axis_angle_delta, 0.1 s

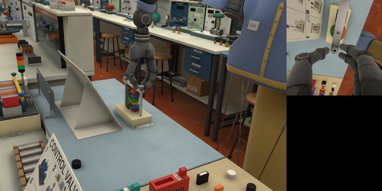R 669 -147 189, -1 0 -100, -99 -13 1, 28, tips 0 -26 176, 15 25 178, -15 25 178. Base. Camera 1208 801 567, -47 -80 -37, -87 49 3

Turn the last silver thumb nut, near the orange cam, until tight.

position: -0.1 0.0 0.0; rotation: 0.00 0.00 1.00 24.5; gripper: 2.8; thumb: 0.0 0.0 0.0; index: 0.0 0.1 -0.1; middle: 0.0 0.0 0.0
base: 0.0 0.0 0.0
